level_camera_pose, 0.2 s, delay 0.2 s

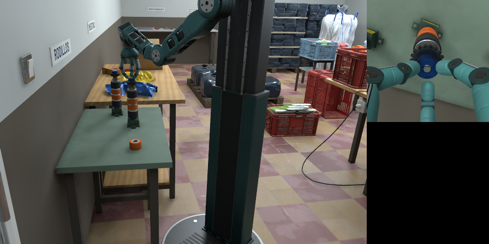R -268 354 1594, 0 100 0, -2 0 -100, 25, tips 0 -21 152, 18 10 153, -18 10 153. Base. Camera 636, 1 36 93, 100 -2 0
R433588648500600500498500400025t500500500i500500500m500500500 B500500500

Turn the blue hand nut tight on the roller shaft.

R433591649500600500531500405025t500499501i500500501
